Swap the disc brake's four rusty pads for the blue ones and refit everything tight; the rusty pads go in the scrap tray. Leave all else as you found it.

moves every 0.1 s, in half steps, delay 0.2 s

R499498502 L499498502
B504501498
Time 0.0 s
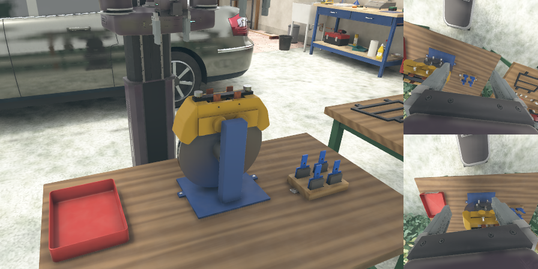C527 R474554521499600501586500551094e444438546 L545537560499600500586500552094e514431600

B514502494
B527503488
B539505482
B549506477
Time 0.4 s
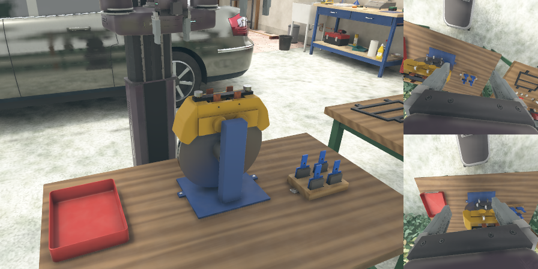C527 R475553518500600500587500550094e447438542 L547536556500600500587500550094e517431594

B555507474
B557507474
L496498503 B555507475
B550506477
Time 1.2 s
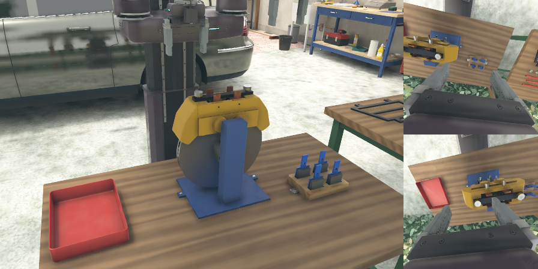C527 R488554480499600501593500538094e462438510 L564537508499600501592500538094e539431553

hold
hold
hold
hold
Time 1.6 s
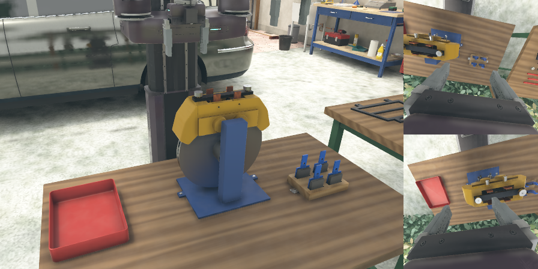C527 R487554480499600501593500537094e462438509 L564537509500600500593500538094e539431552

hold
hold
hold
hold
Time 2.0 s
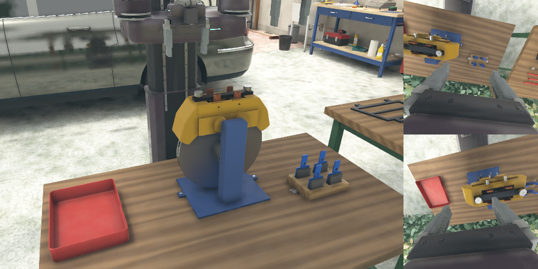C527 R488554479499600501593500537094e462439509 L564537507499600501593500538094e539432551

hold
R499494502500516500460 L490498494500516500460
R500490500500536500460 L480500487500538500460
R501486498500558500460 L468500480500562500460
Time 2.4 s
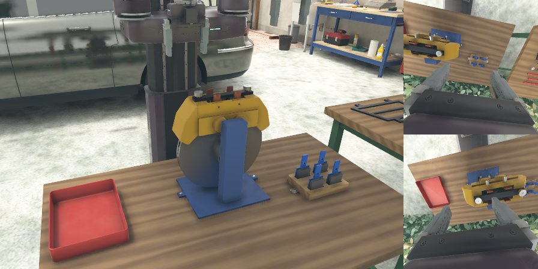C527 R488553479499600501595500530070e462438509 L563537507499600501595500530076e539432551

R501486498501576498483 L457498474500580500477
R504486497499586497500 L449498472500592500500
R505488496500590500500 L448498471500598500500
R507490495500592500500 L448498471500600500500
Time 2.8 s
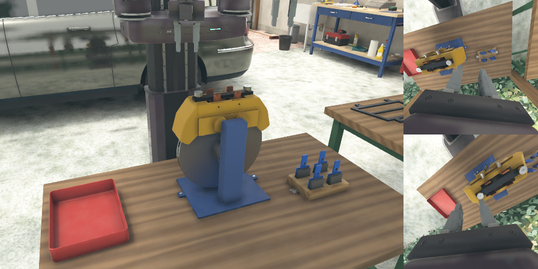C527 R488551478500600501598500482038e461437510 L555537502500600501598500479038e537432548

R511494492500592500500 L449500469499600502500
R514496492500592500500 L450502470499600502500
R514498492501592498500 L454506472499600502500
R515498490499592497500 L457512474499600502500
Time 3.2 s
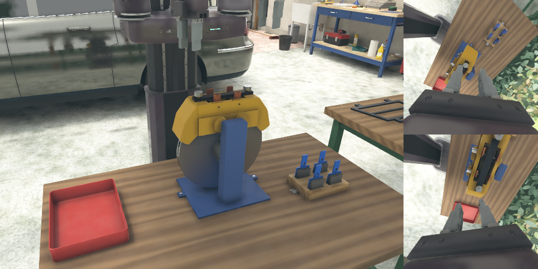C527 R491550477499600501566501425038e462438510 L545537495500600501559500419038e534433545

R515498490498592499500 L461516476497600501500
R514500492500592500500 L467526481498600499500
R514500492500592500500 L475534488500598500500
R513504493500588500500 L483542493499592502500
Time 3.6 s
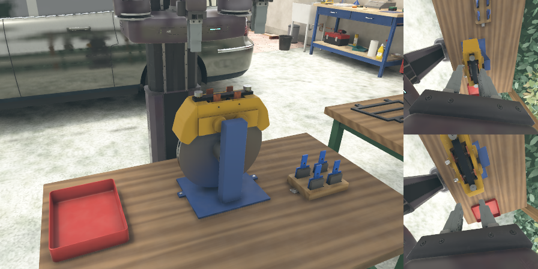C527 R494550474500600500503500400038e464439508 L537541490501600500488500401038e532435539

R509508496500578500500 L491544495499582502500
R504510500500560500500 L496538500500564500500
R502508501498540499500 L497524501498542499500
R499504502498520499500 L498512503497520501500
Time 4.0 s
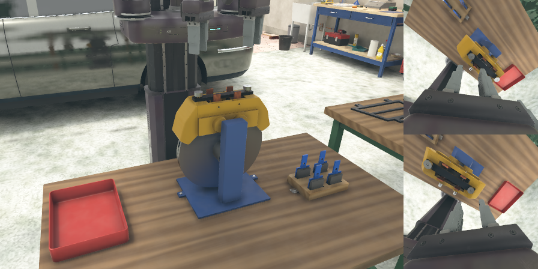C527 R496551473499600501449500414038e466440506 L534550488500600501434501425038e532439532

hold
L498498503500500500500
R499498502500500500500 L499498502
hold
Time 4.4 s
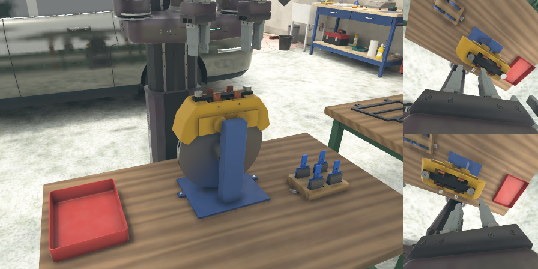C527 R496552473500600500441500419038e466441506 L534552488500600500428500431038e532439531

R499500502
R499508502e501508498 L499508502e501508498
R500522504e501524498 L498524503e499524497
R500538504e502538497 L498540503e500536496
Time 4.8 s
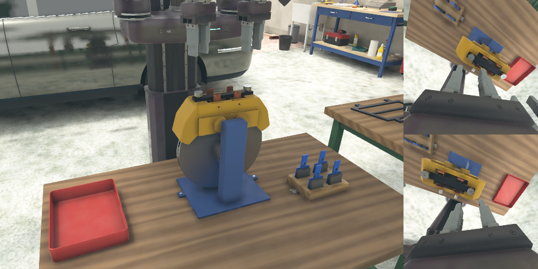C527 R496553473500600500441500419038e466441506 L534553488500600500428500431038e532440531

R499546502e506542494 L499546502e500542491
R499542502e503540495 L499542502e501538494
R499534502e501536498 L499534502e500534500
R499530502e499534502 L499530502e501534503
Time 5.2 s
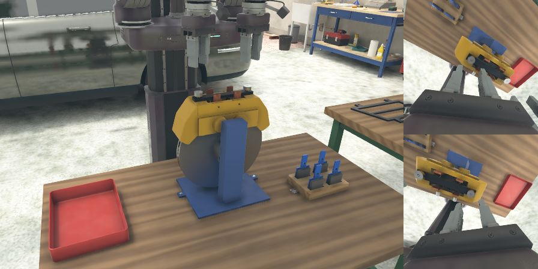C527 R496563473500600500441500419038e467449505 L534563488500600500428500431038e532448529

R498530503e499534502 L499530502e501534503
R499532502e500536500 L500532504e501534503
R499524502e495532504 L499522502e501530507
Le500518509
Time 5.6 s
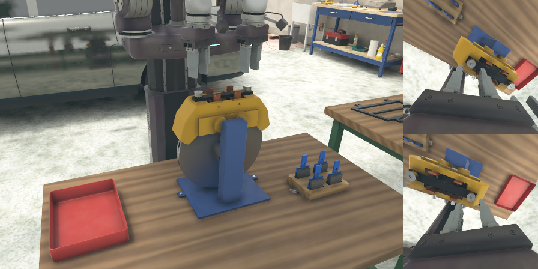C527 R496569473500600500441500419038e467457505 L534569488500600500428500431038e532456530

R499498502 L499500502
hold
hold
hold
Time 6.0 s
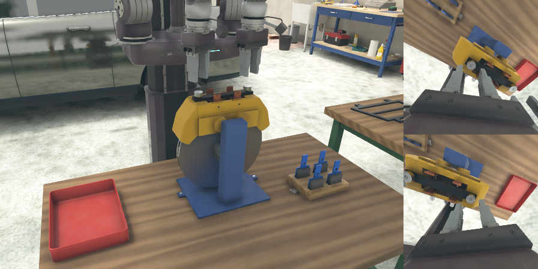C527 R496570473500600500441500419038e466459506 L534571488500600500428500431038e532458531

R499506502 L500504500
R501512503 L500510500
R502512501 L500512500
R500510500 L501510503
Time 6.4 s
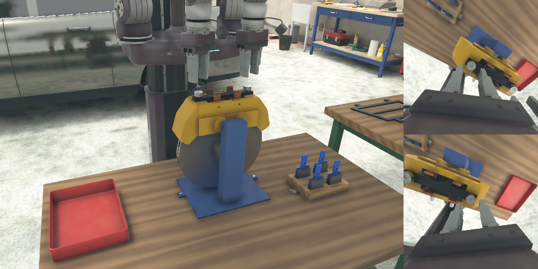C527 R496572473500600500441500419038e467460505 L534572488500600500428500431038e532458530

R499506502 L501506503
hold
hold
hold
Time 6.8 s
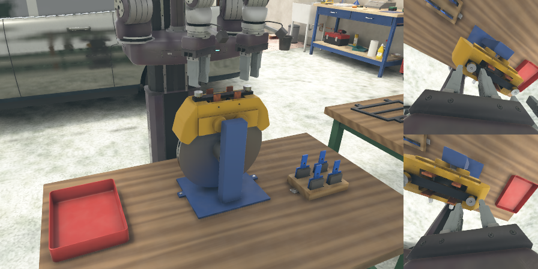C527 R497573473500600500441500419038e468461504 L535573488500600500428500431038e532459529

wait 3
R499498502 L498498503
hold
hold
L499498502
hold
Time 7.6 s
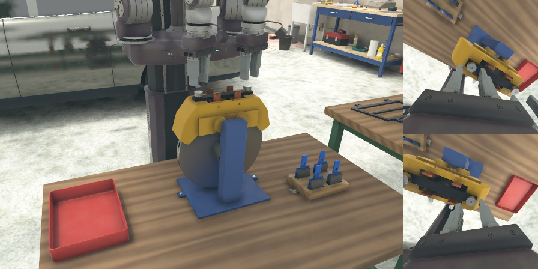C527 R497573473500600500441500419038e468460504 L534573488500600500428500431038e532459529

R499500502 L499500502
R498510503 L496510500
R496520503 L493520501
R497530501 L496528500
R497532501 L497530501
R499528502 L499528502
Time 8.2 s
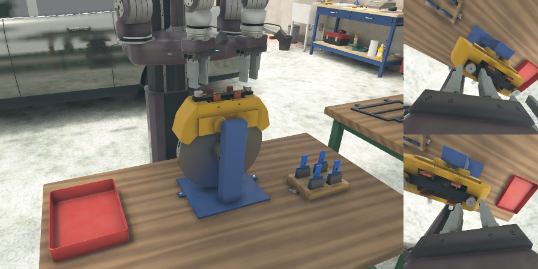C527 R496577473500600500441500419038e469463502 L534577488500600500428500431038e532461526

R501522503 L499520502
R500512504 L499510502
L499502502
hold
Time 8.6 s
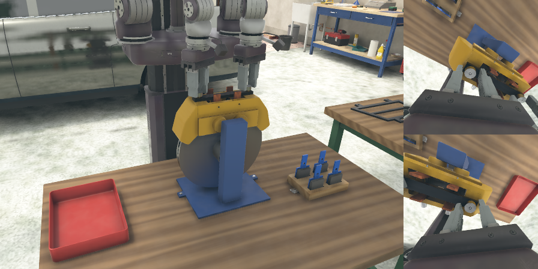C527 R496582473500600500441500419038e472465500 L534582488500600500428500431038e532464522

hold
R499498502500500500462 L499498502500500500462
hold
hold
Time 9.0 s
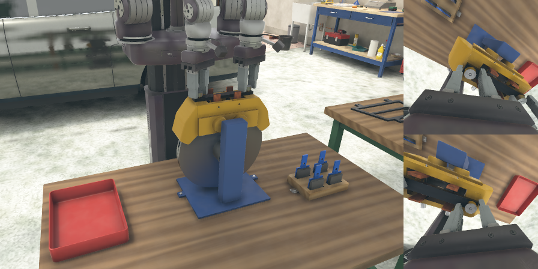C527 R496582473500600500441500419038e471465500 L534582488500600500428500431038e532464522

hold
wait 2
R499498502500492500500 L497498501498494499500
R499498502500454500500 L497498501498456499500
R499498502500412500500 L497498501499412502500
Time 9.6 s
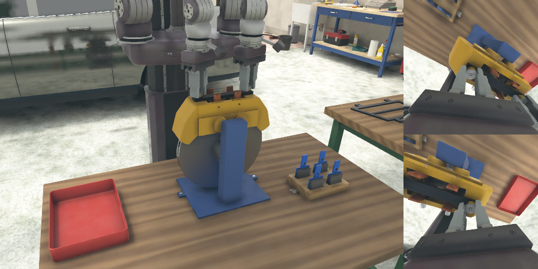C527 R496582473500600500442500419024e471465500 L534582488500600501428500430023e532464522

R499498502500392500500 L497498501499390502500
R499498502500390500500 L497498501499386502500
R499498502500388500500 L497498501499386502500
R501498503500386500500 L497498501499386502500
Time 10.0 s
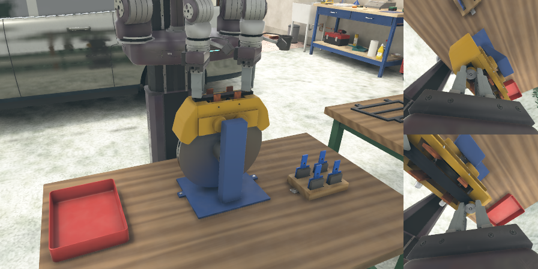C527 R496582472500600500500500400024e471465500 L534582488500600500482501402023e532464523

R500498504499388502500 L497498501497388501500
R500498504499388502500 L497498501497386501500
R498498503500388500500 L497498501497386501500
R498498503500388500500 L497498501497386501500
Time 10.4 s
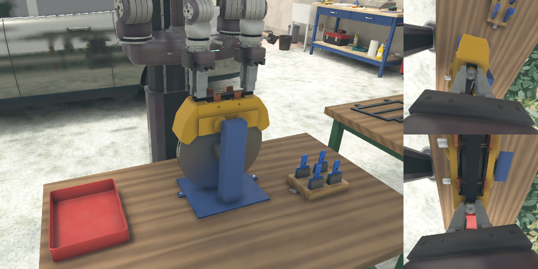C527 R496582472499600500574501432024e471465500 L534582488500600501560500420023e532464523

R498498503500388500500 L497498501497388501500
R498498503500388500500 L497498501499388502500
R498498503499388502500 L497498501499388502500
R496498503499388502500 L497498501497386501500
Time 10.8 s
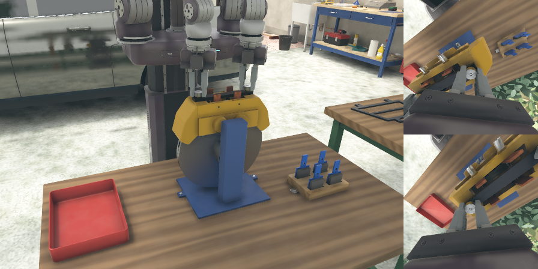C527 R496582472500600500600500508023e471465500 L534582488500600501599500490023e532464523

R496498503499388502500 L497498501497388501500
R496498503499388502500 L497498501499390502500
R496498503497388501500 L497498501499388502500
R496498503497388501500 L497498501499388502500
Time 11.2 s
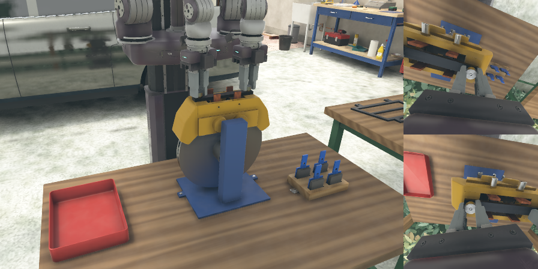C527 R497582472500600500561500579023e471465500 L534582488500600500575500567023e532464523

R496498503497388501500 L497498501499388502500
R496498503497388501500 L497498501499388502500
R496498503497390501500e498500503 L497498501497388501500e501496494
R496498503497388501500 L497498501497388501500
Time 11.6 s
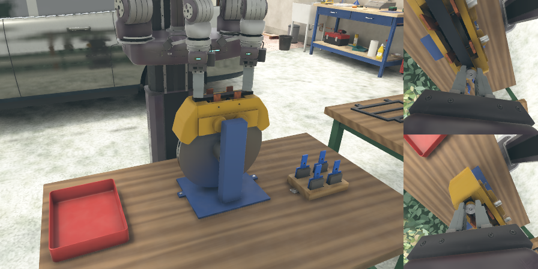C527 R497582473501600501473500596023e471465500 L534582488500600501491499600023e532464523

R496498503497388501500 L497498501497390501500
R496498503497390501500 L497498501497390501500
R496498503497390501500 L497498501497388501500
R496498503497394501500 L497498501498394499500
